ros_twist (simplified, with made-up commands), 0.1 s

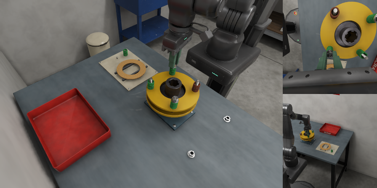R 439 1 172, 0 0 -100, 98 19 0, 16. Base. Camera 843 299 581, -41 -49 -77, -76 65 -1

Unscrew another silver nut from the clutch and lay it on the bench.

twist: {linear: {x: 0.000, y: 0.000, z: 0.000}, angular: {x: 0.00, y: 0.00, z: 2.17}}
gripper: {position: 0.008}
cmd_vel: {linear: {x: 0.000, y: 0.000}, angular: {z: 0.00}}
